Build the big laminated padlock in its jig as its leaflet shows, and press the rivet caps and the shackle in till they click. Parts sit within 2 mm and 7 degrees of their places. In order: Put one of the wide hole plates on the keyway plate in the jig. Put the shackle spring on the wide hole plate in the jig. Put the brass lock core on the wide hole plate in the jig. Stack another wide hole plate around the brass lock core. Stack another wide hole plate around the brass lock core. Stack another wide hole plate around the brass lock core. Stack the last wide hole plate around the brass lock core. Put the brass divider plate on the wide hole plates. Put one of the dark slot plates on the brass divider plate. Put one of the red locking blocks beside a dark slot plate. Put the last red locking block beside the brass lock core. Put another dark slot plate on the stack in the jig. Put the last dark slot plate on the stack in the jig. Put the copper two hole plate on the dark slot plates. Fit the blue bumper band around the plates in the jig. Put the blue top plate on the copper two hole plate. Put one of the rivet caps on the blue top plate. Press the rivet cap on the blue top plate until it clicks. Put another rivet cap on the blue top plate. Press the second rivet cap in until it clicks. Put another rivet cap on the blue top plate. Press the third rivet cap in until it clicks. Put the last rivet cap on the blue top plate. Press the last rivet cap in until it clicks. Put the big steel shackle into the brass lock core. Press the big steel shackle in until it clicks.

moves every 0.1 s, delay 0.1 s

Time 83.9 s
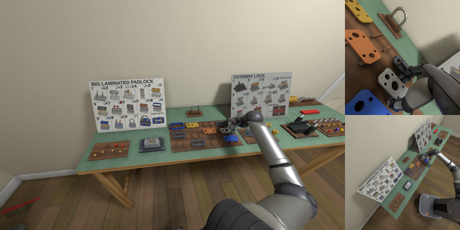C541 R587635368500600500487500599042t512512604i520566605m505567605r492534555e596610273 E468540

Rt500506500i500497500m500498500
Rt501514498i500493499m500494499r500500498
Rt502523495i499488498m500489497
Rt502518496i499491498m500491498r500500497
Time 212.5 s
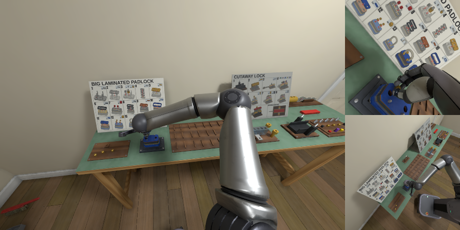C541 R471621344500600501487499599005t513530605i520547606m504549606r492536547e545551312 E468540

Rt500496499i500504499m500504499
Rt500494500i500508500m500506500r500499502
Rm500504500r500499504
Rt500497500i500504500m501503500r500499504
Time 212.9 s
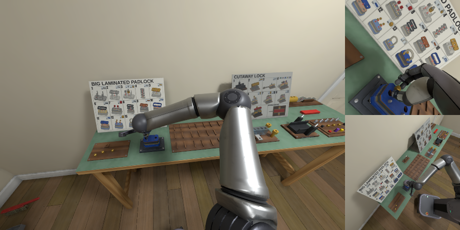C541 R471621344500600501487499599017t513524605i520554605m504555605r492535549e545551312 E468540

Rr500499505
Rr500499505
R500496499
R500491499
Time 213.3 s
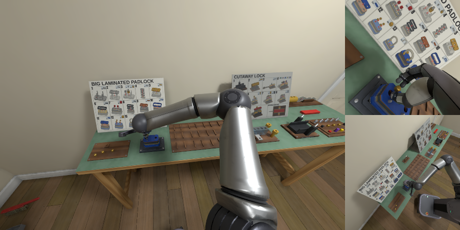C541 R471621344500600501487499599019t513523604i520555605m505556605r492534554e545551312 E468540

R500488502
R500488507
R500491511
R500494513
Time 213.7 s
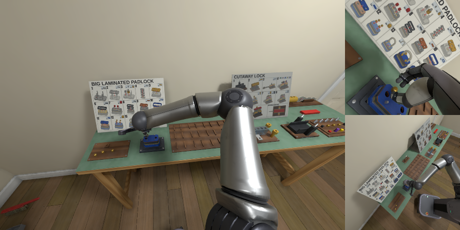C541 R471618345500600501487499599019t513523604i520555605m505556605r492534555e546550311 E468540

R500497510
R500499506
R500501502
R499505500500500500500
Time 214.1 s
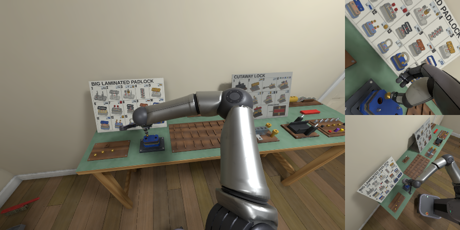C541 R471617348500600500487500599019t513523604i520555605m505556605r492534555e546550311 E468540

R499508500
R499510499
R500509499e500507503
hold
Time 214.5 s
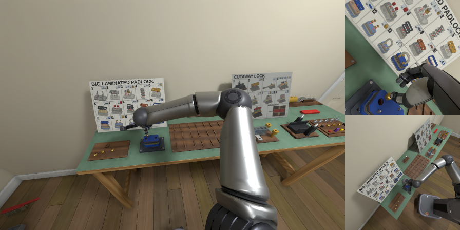C540 R471618349500600501487499599019t513524604i520555605m505556605r492534555e545551312 E468540

R500508500
hold
hold
R493501498t500498501
